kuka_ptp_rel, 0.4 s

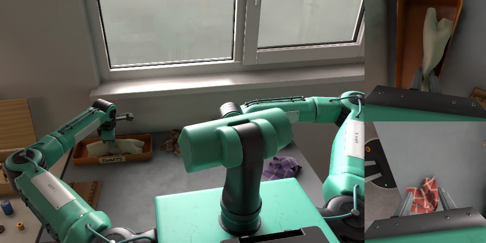R joints 106 35 -94 120 104 -88 -1, 457 -98 132, -1 0 -100, 100 -8 -1, 60. L joints 96 43 -97 76 85 -74 -59, 767 323 83, 31 0 -95, -95 6 -31, 15. Torso joints 477. Base. Camera -327 146 829, 85 -10 -52, -14 -99 -4

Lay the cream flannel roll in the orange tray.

L: PTP_REL {A1 -0.54, A2 0.71, A3 -0.02, A4 1.18, A5 0.48, A6 -0.62, A7 0.36}
L: GRIP(6.7)
